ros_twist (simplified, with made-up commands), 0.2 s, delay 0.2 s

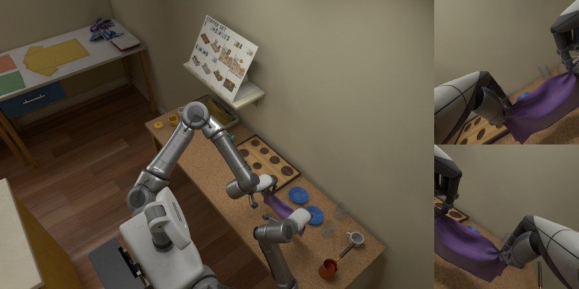R 590 -162 170, 37 7 -93, 93 -1 37, 0, tips 17 39 135, 18 54 135, 7 48 68, -12 47 61. L 594 12 170, 37 -9 -92, -93 4 -38, 0, tips 17 -41 133, 19 -57 134, 7 -49 68, -11 -47 60. Base. Camera -76 -473 1360, 41 54 -74, 79 -62 -1

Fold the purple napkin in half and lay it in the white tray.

right_twist: {linear: {x: 0.036, y: 0.095, z: 0.003}, angular: {x: 0.02, y: -0.08, z: 0.00}}
right_gripper: {position: 0.000}
right_thumb: {thumb_x: 0.003, thumb_y: 0.006, thumb_z: 0.002}
right_index: {index_x: 0.000, index_y: 0.000, index_z: 0.000}
right_middle: {middle_x: 0.000, middle_y: 0.000, middle_z: 0.000}
right_ring: {ring_x: 0.000, ring_y: 0.000, ring_z: 0.000}
left_twist: {linear: {x: 0.033, y: 0.096, z: 0.003}, angular: {x: -0.01, y: -0.08, z: 0.00}}
left_gripper: {position: 0.000}
left_thumb: {thumb_x: 0.000, thumb_y: 0.000, thumb_z: 0.000}
left_index: {index_x: 0.000, index_y: 0.000, index_z: 0.000}
left_middle: {middle_x: 0.000, middle_y: 0.000, middle_z: 0.000}
left_ring: {ring_x: 0.000, ring_y: 0.000, ring_z: 0.000}
cmd_vel: {linear: {x: 0.000, y: 0.000}, angular: {z: 0.00}}
